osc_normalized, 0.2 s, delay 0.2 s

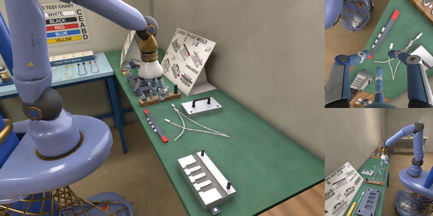R 409 105 153, 1 0 -100, 95 30 1, 49, tips 0 -33 146, 28 16 146, -28 16 146. Base. Camera 386 -556 532, 7 83 -55, 99 -11 -4

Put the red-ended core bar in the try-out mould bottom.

[-0.001, 0.006, -0.051, 0.000, 0.000, 0.000, 0.31, 0.000, 0.000, 0.000, 0.000, 0.000, 0.000, 0.000, 0.000, 0.000, 0.000, 0.000, 0.000]
